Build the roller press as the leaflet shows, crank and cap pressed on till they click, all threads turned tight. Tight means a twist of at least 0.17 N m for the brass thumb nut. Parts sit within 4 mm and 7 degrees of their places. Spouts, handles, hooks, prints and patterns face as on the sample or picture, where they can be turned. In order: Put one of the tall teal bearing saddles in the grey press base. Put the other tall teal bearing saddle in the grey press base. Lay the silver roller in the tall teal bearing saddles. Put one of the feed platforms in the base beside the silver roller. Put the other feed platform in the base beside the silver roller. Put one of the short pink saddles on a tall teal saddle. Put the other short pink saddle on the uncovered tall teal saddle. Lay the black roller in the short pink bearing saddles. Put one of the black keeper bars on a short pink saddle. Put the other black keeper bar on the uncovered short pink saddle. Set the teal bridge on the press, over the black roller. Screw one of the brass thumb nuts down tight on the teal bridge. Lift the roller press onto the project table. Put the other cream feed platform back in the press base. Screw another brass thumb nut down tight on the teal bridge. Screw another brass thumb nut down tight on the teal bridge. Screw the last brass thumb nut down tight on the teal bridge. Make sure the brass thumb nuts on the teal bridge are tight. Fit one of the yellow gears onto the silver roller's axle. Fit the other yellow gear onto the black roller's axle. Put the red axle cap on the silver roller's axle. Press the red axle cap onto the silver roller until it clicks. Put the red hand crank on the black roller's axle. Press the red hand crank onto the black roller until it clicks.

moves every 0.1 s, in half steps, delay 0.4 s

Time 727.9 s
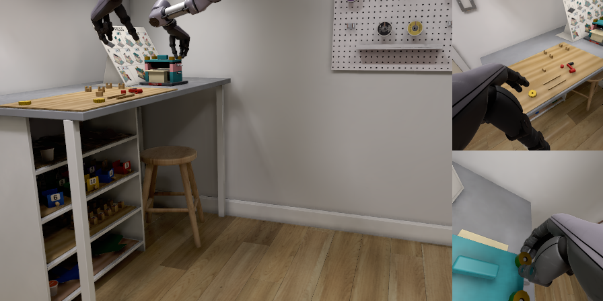C514 R443513769499600500567501574017t512530624i522563626m505562625r488541558l473538553e490447700 L423494579525590534584497446096t515510624i526396625m505396626r489460566l473462559e502421521

R501500498500510500500
hold
R500500500
hold
hold
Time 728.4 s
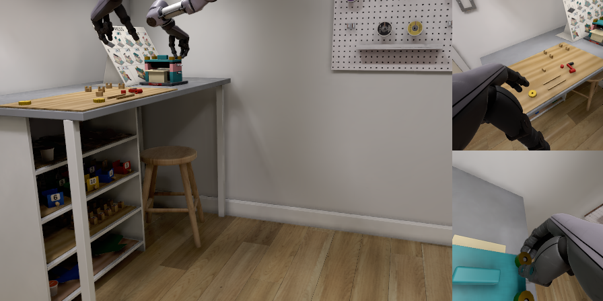C514 R443513769499600500576500565017t512530624i522563626m505562625r488542556l472540551e486447701 L424494579525590534584497446096t515510624i526396625m505396626r489460566l473462559e502421520

hold
Rt512539480m500481490r500501500
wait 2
Rt505521493i499488496m500490496
Rt499500500i500499500m500499500r500499500
Rt499500500i500501500m500501500
Rt500499500
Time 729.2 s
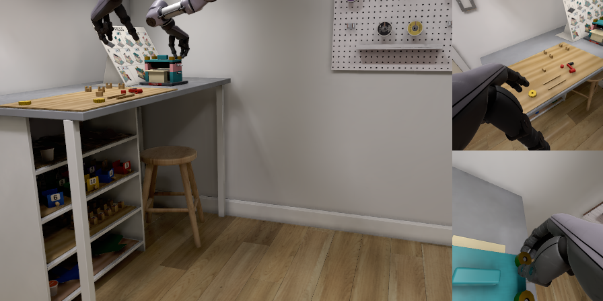C514 R443513769500600500576500565017t514530624i522564626m505562625r488543556l472540551e486447701 L424494579526590534584497446096t515510624i526396625m505396626r489460566l473462559e502421520

Rm500501500
Ri500501500m500501500
Rt500496500i500504500m500505500
Rt502492499i501508499m500509499r500499505l500499504
Rt502491500i501508500m500510500r500498506
Rt502495500i500505500m500506500r500498506l500499505
Rr500499505l500499504
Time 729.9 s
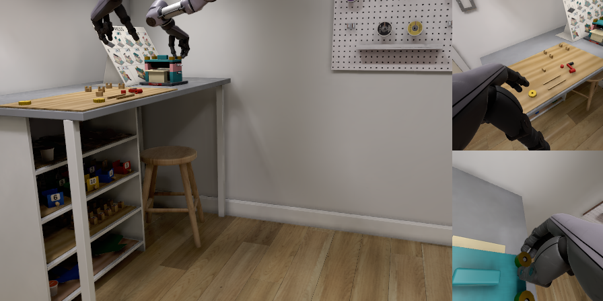C514 R443513769499600500576500564023t513527624i522566626m505565625r488542556l472540551e486447701 L424494579526590534584497446096t515510624i526396625m505396626r489460566l473462559e502421520

Rl500499504
Rr500500502
Rr500500501
hold
hold
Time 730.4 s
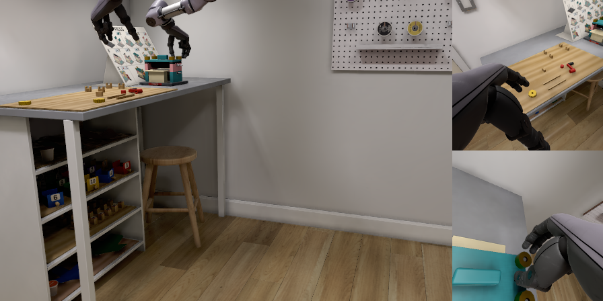C514 R443513769499600500576500564041t515519624i523574626m505575625r489540564l473538557e486447701 L424494579526590534584497446096t515510624i526396625m505396626r489460566l473462559e502421520

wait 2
Rt500503500i500495499m500497500
Rt500505500i499494499m500495500
R502500501499500497500
Rt500504500i500496500m500495500
R500500500500500500500t500503500i500497500m500495500
Rt500503500i500497500m500495500
Rt500503500i500496500m500495500
R500498500500502500500t500504500m500495500
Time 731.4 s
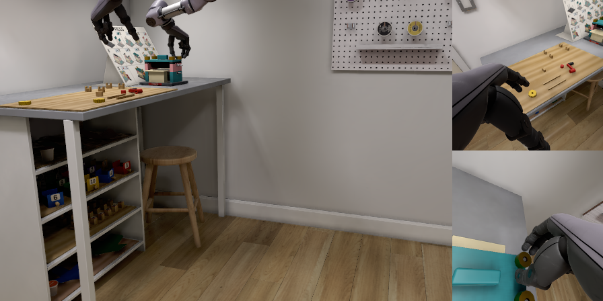C514 R444513769500600500576500564032t515523624i522569625m505570625r489540566l473538559e486447701 L424494579526590534584497446096t515510624i526396625m505396626r489460566l473462559e502421520

R500498500500508500500t500501500i500499500m500495500
R498500499500514500500t500499500i500501500m500495500
R498500499500516500500t501515496i499493498m500494497r500500499l500500499
R498500499500516500500t503530489i499486495m500488493r500500497l500500497
R500500500500516500500t504532488i499484495m500485492
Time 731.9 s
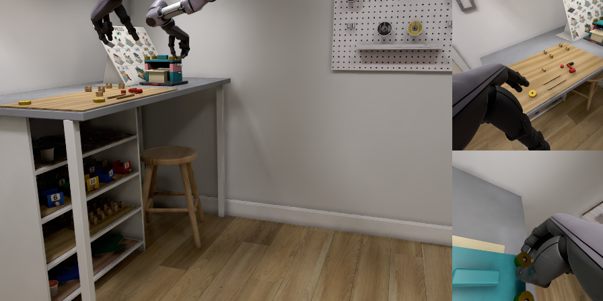C514 R444513769500600500577500564022t515526624i522565625m505563625r489540566l473538559e485447701 L424494579526590534584497446096t515510624i526396625m505396626r489460566l473462559e502421520

R500498500500518500500t504527490i499486495m500487493r500500497l500500498
R500498500500518500500i499486495m500486493r500500497l500500498
R500500500500518500500t505531487i499484494m500484492l500500498
R500500500500518500500t506535484i499482493m500483491r500500497l500500498
R500500500500518500500t508538482i498481493m500481490l500501498
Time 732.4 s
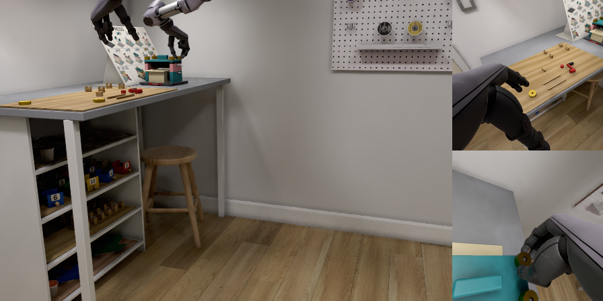C514 R443513769500600500585500553018t514529624i522564625m505561625r489540563l473538557e482446702 L423494579525591534584497446096t515510624i526396625m505396626r489460566l473462559e502421520

R501498498500518500500r500501497l500501498
R501498498498516499500l500501498
R501500498498510499500t510537482
R500500500500504500500t511538482r500501499l500501499
R500498500
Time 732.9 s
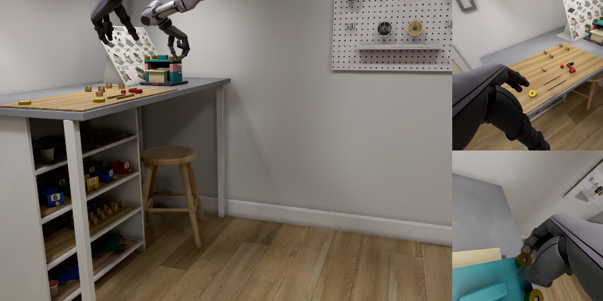C514 R443513769500600500592500538017t511530624i522563625m505562625r489540559l473538554e477445704 L423494579525590534584497446096t515510624i526396625m505396626r489460566l473462559e502421520

hold
Rt512538482r500502499l500501499
hold
hold
hold
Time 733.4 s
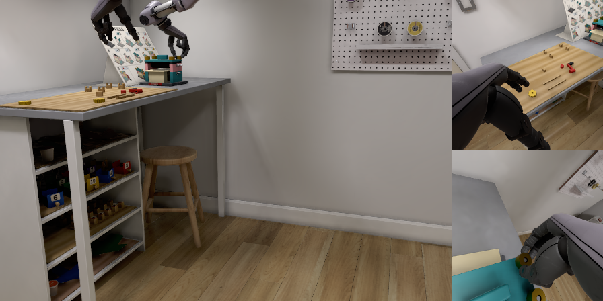C514 R443513769500600500595500532017t511530624i522562625m505561625r488542556l472540551e475444705 L424494579526590534584497446096t515510624i526396625m505396626r489460566l473462559e502421520

Rt512538481
R501498503500502500500
hold
hold
Rt506521493i499490497m500490496
Rt499500500i500499500m500499500
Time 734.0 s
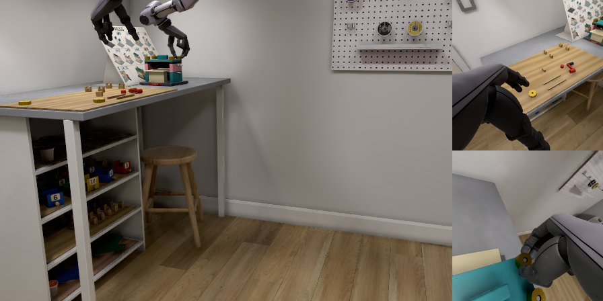C514 R443513769500600500595500532017t512529624i522563625m505561625r488543555l472541550e476444705 L424494578526591534584497446096t515510624i526396625m505396626r489460566l473462559e502421520

Ri500501500m500501500
Rt501500500
Ri500501500
Rt501500500i500501500m500501500
Rt501496499i500505500m500505499
Rt502493499i501509500m500510499r500498504l500499504
Rt502492500i501510500m500510500r500497506l501497505
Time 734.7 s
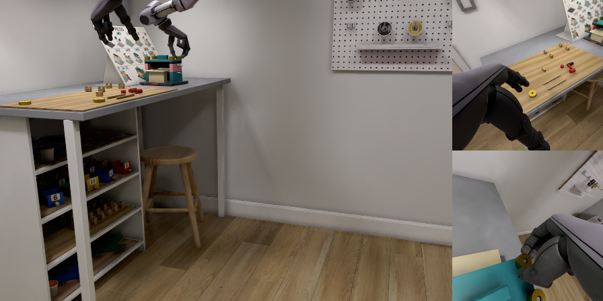C514 R444513769500600500595500531022t512526624i522564625m505563625r488543555l472541550e476444705 L424494578526591534584497446096t515510624i526396625m505396626r489460566l473462559e502421521

Rt502496501i501506501r500498507l501498506
Rt501499501i500502501r500499506l500499504
Rl500500504
Rr500500503
Ri500499499
Rr500500501
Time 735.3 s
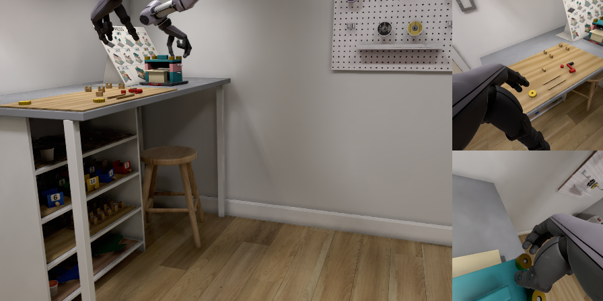C514 R444513769500600500595500531041t514518624i523575625m505574625r489541561l473538556e475444705 L424494579526590534584497446096t515510624i526396625m505396626r489460566l473462559e502421521

hold
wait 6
R498478499
R498456499500498500500
R491452505500482500500
R482462509500464500500
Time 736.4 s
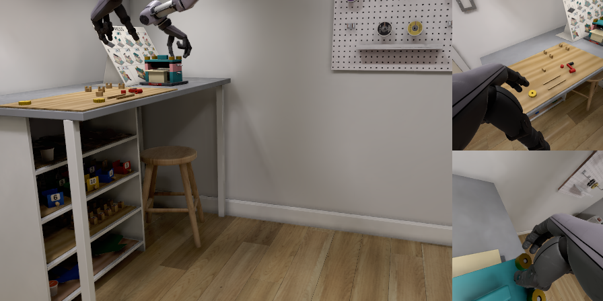C514 R444513769500600500595500531040t515519625i523574625m505575625r489540566l473538559e475444705 L424494579526590534584497446096t515510624i526396625m505396626r489460566l473462559e502421520

R473478514500448500500
R468492515500438500500
R465500516500432500500
R465500516500430500500
R465500516500430500500
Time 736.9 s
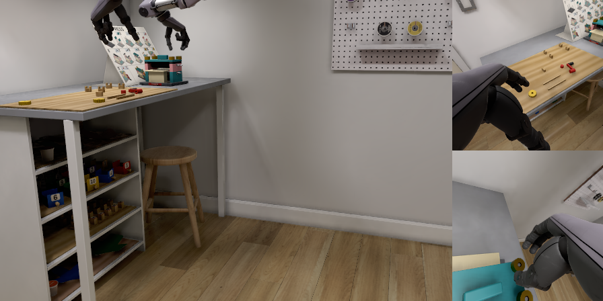C514 R441503770500600500588500548040t515519625i523574625m505575625r489540566l473538559e480444705 L424494579526590534584496446096t515510624i526396625m505396626r489460566l473462559e502421520

R465500516501432503500
R464502518501432503500
R467502517500432500500
R465500516499430502500
R464500518499430502500
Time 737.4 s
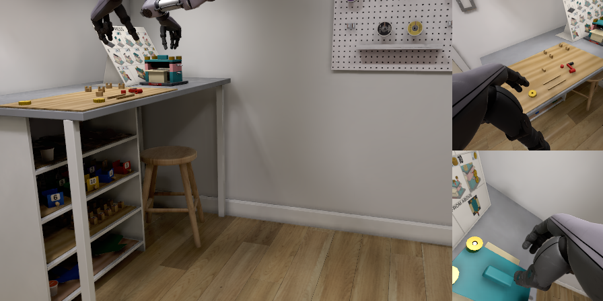C514 R431503775501600500543500590040t515519625i523574625m505575625r489540566l473538559e485446703 L424494579526590534584496446096t515510624i526396625m505396626r489460566l473462559e502421520

R464500518501432503500
R464500518501432503500
R470502516499438502500
R472500515499444502500
R474498512499454502500
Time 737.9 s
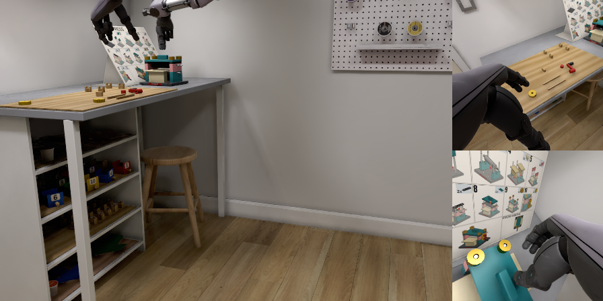C514 R422503779501600500480500598040t515519625i523574625m505575625r489540566l473538559e492444706 L424494579526590534584496446096t515510624i526396625m505396626r489460566l473462559e502421520

R482500509499464502500
R488500505500474500500
R491500505500484500500
R495500502500492500500
hold
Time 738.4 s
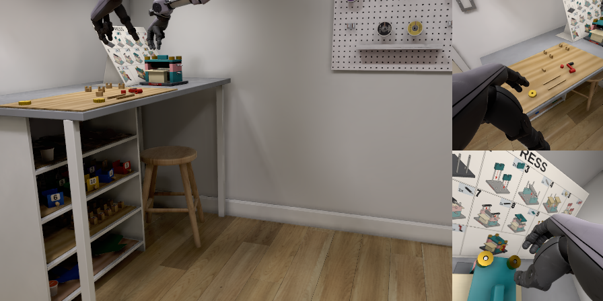C514 R414503783500600500434500576040t515519625i523574625m505575625r489540566l473538559e493440713 L424494579525590534584497446096t515510624i526396625m505396626r489460566l473462559e502421520

hold
hold
R500516500
R502534501
R501540498499500502500
R500536500
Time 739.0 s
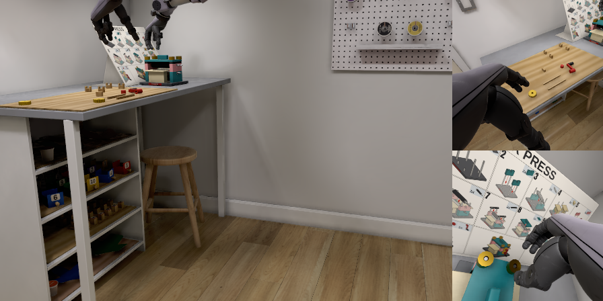C514 R413503784500600500427500568040t515519625i523574625m505575625r489540566l473538559e492439715 L424494579526590534584497446096t515510624i526396625m505396626r489460566l473462559e502421520

R502528501
R500520500
R500510500
R500502500
hold
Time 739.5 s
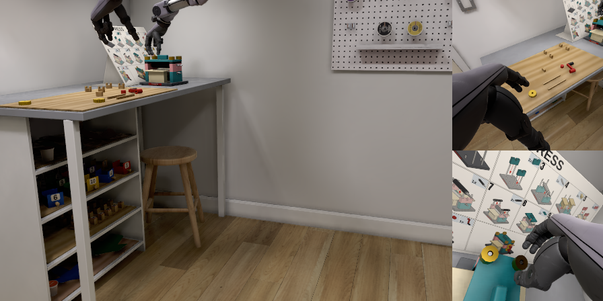C514 R413510784500600500427500568040t515519625i523574625m505575625r489540566l473538559e488440714 L424494579525591534584497446096t515510624i526396625m505396626r489460566l473462559e502421521

hold
Rt500502500i500499500m500499500
R501498503501500498500t500505500i500496500m500495500
Rt500505500
Rt500505500i500496500m500495500
Rt500505500i500496500m500495500
Rt500505500m500495500
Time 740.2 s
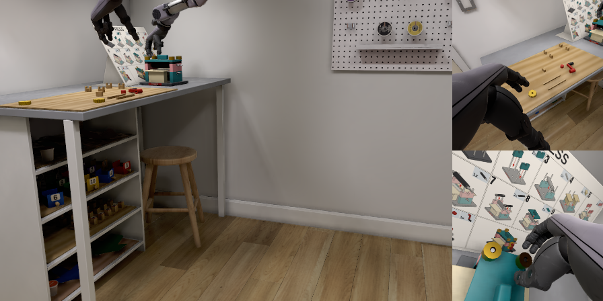C514 R413513783500600500427500568040t515519625i523574625m505575625r489540566l473538559e487441713 L424494579526590534584497446096t515510624i526396625m505396626r489460566l473462559e502421520

Rt500505500i500496500m500495500
Rt500499500i500496500m500495500
R497500501500506500500i500496500m500495500
R497500501500514500500t500503499i500501500m500499500
R501500498500516500500t502520494i500495498m500495497r500500498l500500499
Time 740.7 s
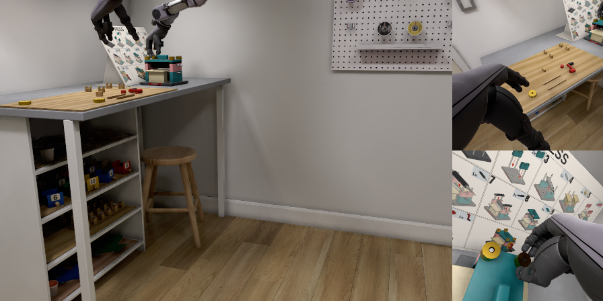C514 R413513784500600500427500568025t515527625i522567625m505566625r489540566l473538559e486440713 L424494579526590534584497446096t515510624i526396625m505396626r489460566l473462559e502421520

R501500498500516500500t504535487i499487496m500488494r500500497l500500497
R500500500502518501500t504533487i499485495m500486493r500500497
R497498501502518501500t505530488r500500497l500500498
R497500501500518500500t507534485i499484494m500485492r500500497l500500498
R497500501500518500500t508537482i499482493m500483491r500500497l500500498
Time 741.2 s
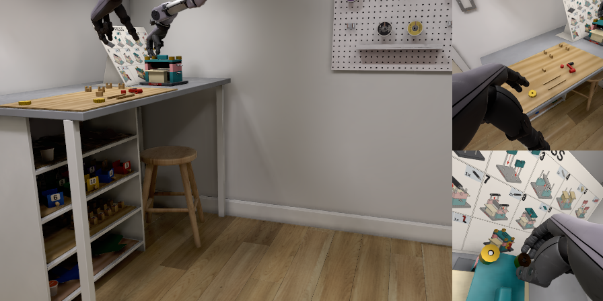C514 R413513784500600500432500574020t514528624i522565625m505563625r489540566l473538559e486441712 L424494579526591534584496446096t515510624i526396625m505396626r489460566l473462559e502421521

R497498501500516500500t509539481i498481493m500482491r500500497l500500498
R499498502500516500500r500501497l500501498
R499498502500518500500t511538481r500501497l500501498
R499498502500518500500
Rt512538481r500501498l500501498
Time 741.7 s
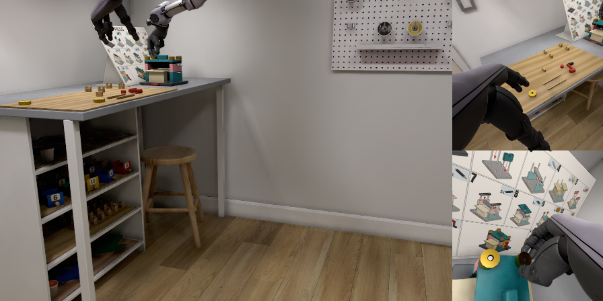C514 R413513784500600500445500584017t511531624i522564625m505562625r489540560l473538555e484442710 L424494579526590534584496446096t515510624i526396625m505396626r489460566l473462559e502421521

R497500501500504500500
hold
Rt514539481r500501500l500501499
hold
hold
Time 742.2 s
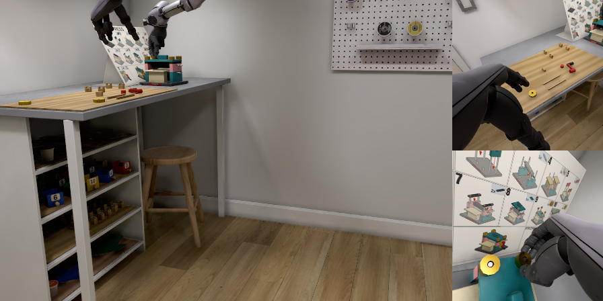C514 R413513784500600500457500590017t510531623i522564625m505562625r488542556l472539552e482443708 L424494578526591534584496446096t515510624i526396625m505396626r489460566l473462559e502421521

R498500499500500500500
hold
Rt514539480i498481492
R497500501
Rt509525491i499488496m500489495
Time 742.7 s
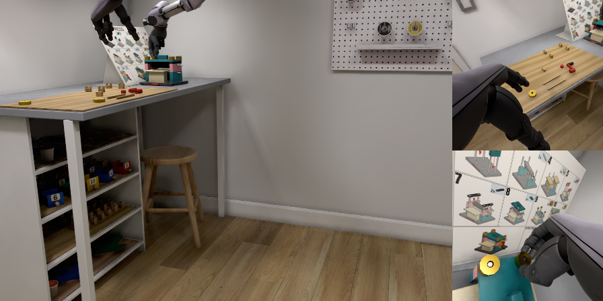C514 R413513784500600500457500590017t511531624i522564625m505562624r488543556l472541551e482443708 L424494579526590534584496446096t515510624i526396625m505396626r489460566l473462559e502421520

Rt501505499i500498500m500498500
Rt499500500i500501500m500501500
R497500501t499500500m500501500
R497500501500502500500i500501500m500501500
Rt500500499i500501500m500501500
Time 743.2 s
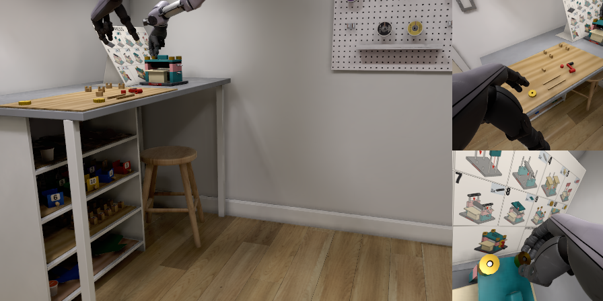C514 R414513784500600500456500590017t512530624i522564625m505561624r488543556l472541551e482443708 L424494579526590534584496446096t515510624i526396625m505396626r489460566l473462559e502421520

Rt500498499i500504500m500505500
Rt503493499i501508500m500510500r500498504l500498503
Rt504490500i501510500m500511500r500497506l500499504
Rt504493500m500506500r500497507l500499504
Rt502498500i500502500r500499506l500499505
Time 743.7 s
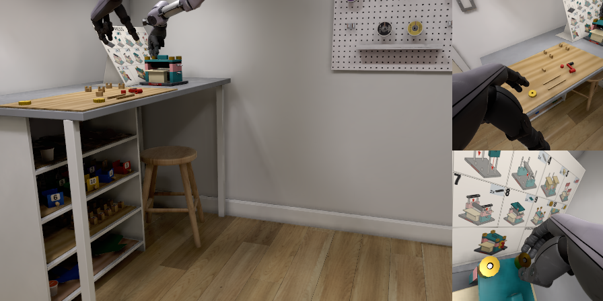C514 R413513784500600500457500590023t510527624i522566625m505564625r488543556l472541551e482443708 L424494579526590534584496446096t515510624i526396625m505396626r489460566l473462559e502421520

hold
Rt500501501i500498501l500499503
Rr500500501l500499502
Ri500499500
hold
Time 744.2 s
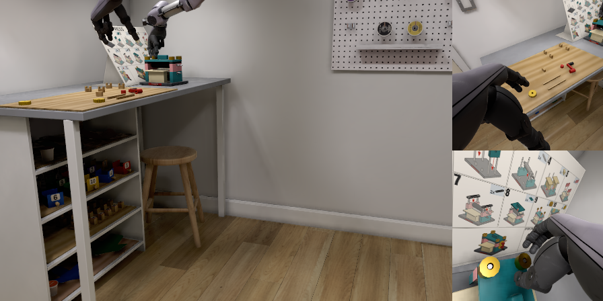C514 R413513784500600501457500590042t515518624i523576625m505574625r489540564l473538557e482443708 L424494579526590534584497446096t515510624i526396625m505396626r489460566l473462559e502421520

R500498500
hold
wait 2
R501478498t500497500i500503500m500503500
R504458496500502500500t500495500i500505500m500505500
R523458480500512500500
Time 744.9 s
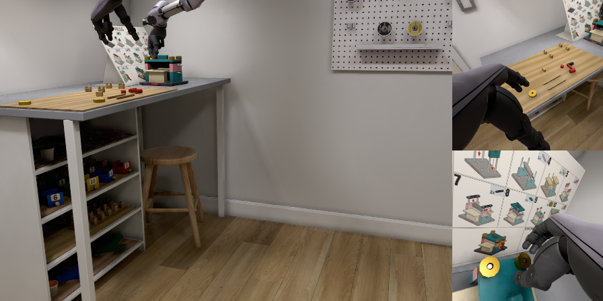C514 R413512784500600501457500590040t515519625i523574625m505574625r489540566l473537559e482443708 L424494579526590534584497446096t515510624i526396625m505396626r489460566l473462559e502421520

R544468457500522500500
R562484437498532499500
R571494428497538501500
R574502427499540502500
R577502426500540500500
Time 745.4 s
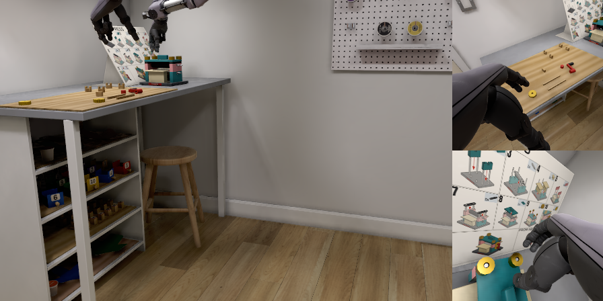C514 R416505781500600501463499593049t515515625i523579625m505579625r489540566l473537559e488443708 L423494579526590534584497446096t515510624i526396625m505396626r489460566l473462559e502421520

R577502426498540499500
R574502427498540499500
R575506425498542499500
R572516426498540499500
R567536433498536499500
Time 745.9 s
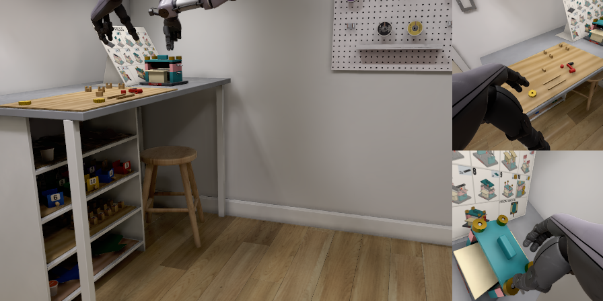C514 R436503762499600501497499600050t515514625i523579625m505579625r489540566l473537559e507446698 L424494578526590534584496446096t515510624i526396625m505396626r489460566l473462559e502421520

R561558439498532499500
R557568443498530499500
R557570443500530500500
R552564448501528498500
R547556454500524500500
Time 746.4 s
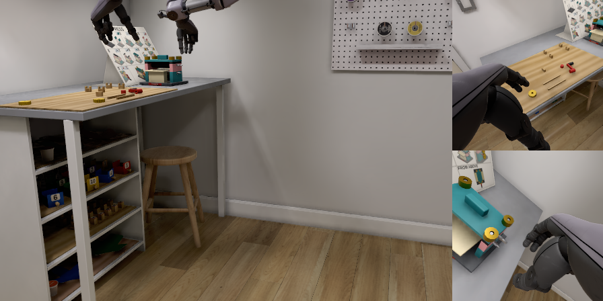C514 R455508743499600500532500595050t515514625i523579625m505579625r489540566l473537559e518446683 L424494578526591534584496446096t515510624i526396625m505396626r489460566l473462559e502421521

R538546463500520500500
R533536469498516499500
R520526478498512499500
R512516488500508500500
R505508494
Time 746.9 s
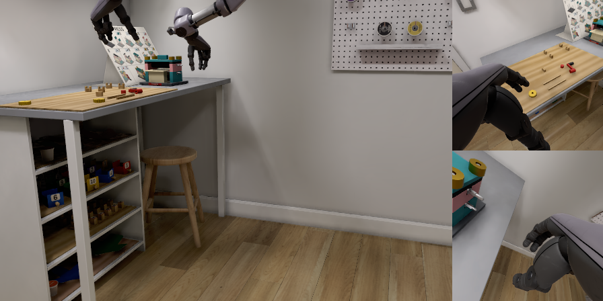C514 R469525730499600500555500584050t515514625i523579625m505579625r489540566l473537559e520447670 L423494579525591534584497446096t515510624i526396625m505396626r489460566l473462559e502421521

hold
R500500500
hold
hold
B500504506
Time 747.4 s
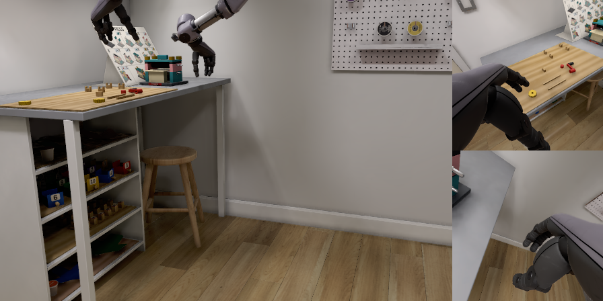C514 R473530726500600500561500579050t515514625i523579625m505579625r489540566l473537559e520447666 L424494579525590534584497446096t515510624i526396625m505396626r489460566l473462559e502421521

B500512516
B500522529
B500530540
B500537549
B500544558
B499550566
B498554572
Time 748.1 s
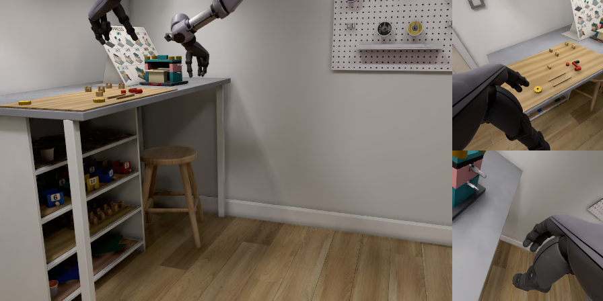C514 R464530719500600500556500583050t515514625i523579625m505579625r489540566l473537559e516447664 L424494569523591536587497451096t515510624i526396625m505396626r489460566l473462559e504421517

B498556575
B498558578
B498560580
B498557577
B498555575
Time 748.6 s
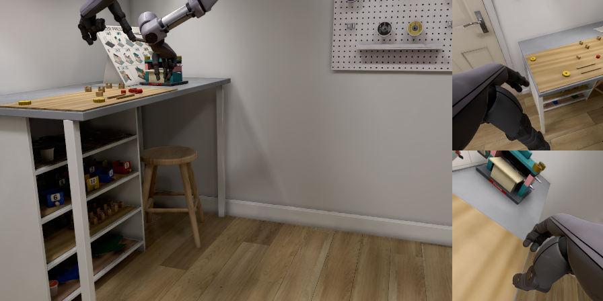C514 R432530688500600500535500594050t515514625i523579625m505579625r489540566l473537559e497447647 L428494533514590540596497473096t515510624i526396625m505396626r489460566l473462559e518421502

B498552571
B499548564
B499540553
B500533544
B500525534
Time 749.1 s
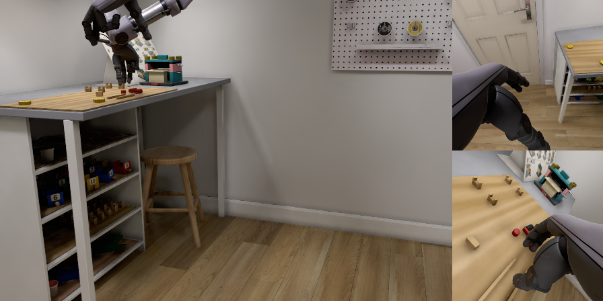C514 R405530642500600500507500600050t515514625i523579625m505579625r489540566l473537559e478447621 L445494492502590543600497502096t515510624i526396625m505396626r489460566l473462559e540421488

B500517523
B500508511
hold
hold
hold
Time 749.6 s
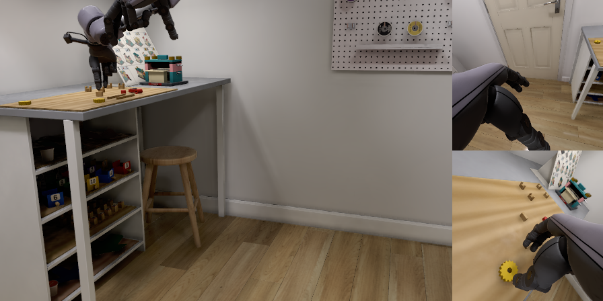C514 R395531611500600500490500599050t515514625i523579625m505579625r489540566l473537559e471447601 L461494470495590542598497519096t515510624i526396625m505396626r489460566l473462559e557421482

hold
hold
R500502500500506500500
R500506500500512500500
R499512497500520500500
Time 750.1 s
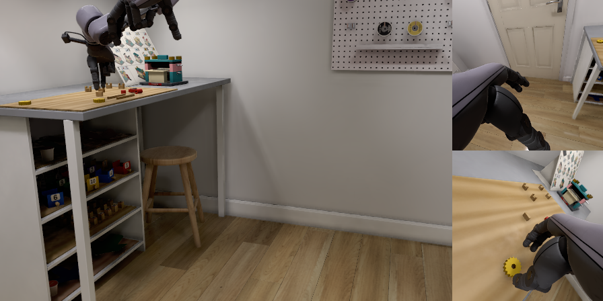C514 R395530609500600500489500599050t515514625i523579625m505579625r489540566l473537559e470447600 L462494469495590542598497520096t515510624i526396625m505396626r489460566l473462559e559421482

R501514498500526500500
R500516500500530500500
R500516500501528498500
R498520499501518498500
R500524500
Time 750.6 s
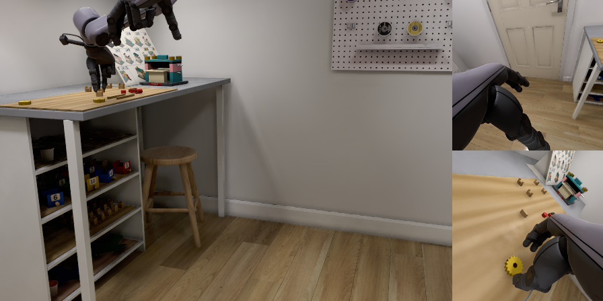C514 R395532609500600500500500600050t515514625i523579625m505579625r489540566l473537559e468448598 L462494469494591542598497520096t515510624i526396625m505396626r489460566l473462559e559421482

R502524501
R500520500t500503500i500498500m500499500
R498514499t500507500i500495500m500495500
R498510499
Rt500505500i500495500m500496500
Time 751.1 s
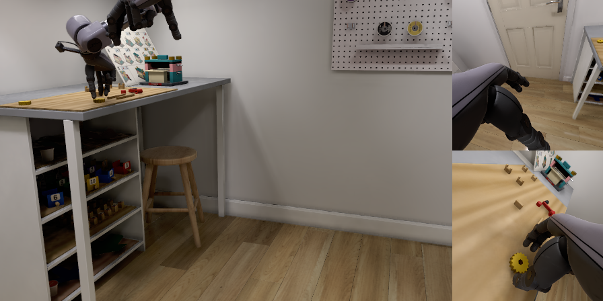C514 R395538609500600500516500599050t515514625i523579625m505579625r489540566l473537559e462450595 L462494469494591542598497520096t515510624i526396625m505396626r489460566l473462559e559421482

Rt500504500i500495500m500496500
Rt500504500i500496500m500496500
Rt500505500i500495500m500496500
Rt500505500i500496500m500496500
Rt500500499i500501500m500496500
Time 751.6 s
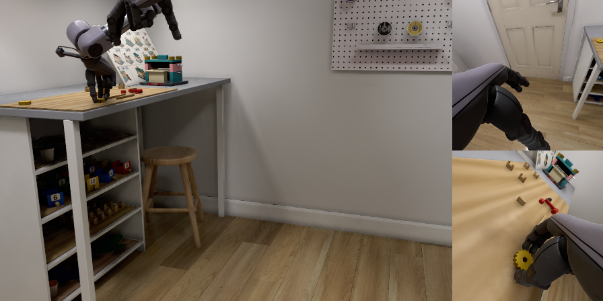C514 R395541609500600500516500599037t515521625i523573625m505574625r489540566l473537559e460451594 L462494469495590542598497520096t515510624i526396625m505396626r489460566l473462559e559421482

Ri500501500m500495500
Rt501508498i500496499m500499499
R500494500t501515497i499493498m500497498r500500497l500500498
R500464500t501511498i500496499m500499499
R500436500t501510498i500495499m500496499r500500497l500500497
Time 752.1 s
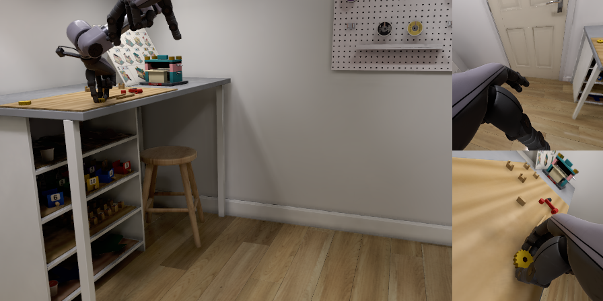C514 R395541609500600500516500599030t515524624i523570625m505568625r489540566l473537559e460451594 L462494469495590542598497520096t515510624i526396625m505396626r489460566l473462559e559421482

R502448501t501511498i499493499m500495499r500500497
Rt501513497m500494498l500500498
Rt501515497i499492499m500493498r500500497l500500498
Rt502516496i499491498r500501497l500500498
Rt502517495i499490497m500492497l500501498
